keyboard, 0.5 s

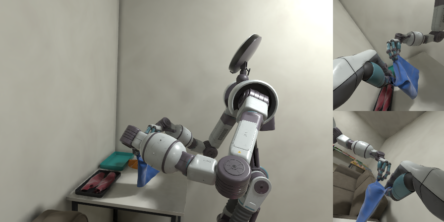R -89 396 1323, -32 71 -63, -31 -71 -63, 0, tips 19 48 153, 28 64 154, 6 63 154. L -133 399 1168, -4 87 49, 8 49 -87, 0, tips 18 -54 152, 33 -59 154, 5 -60 155. Base. Camera 704, 1 14 99, 100 -6 0

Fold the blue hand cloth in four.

R> a9 f6 w45 i12 e2 l6 L> d1 f5 w10 k1 e2
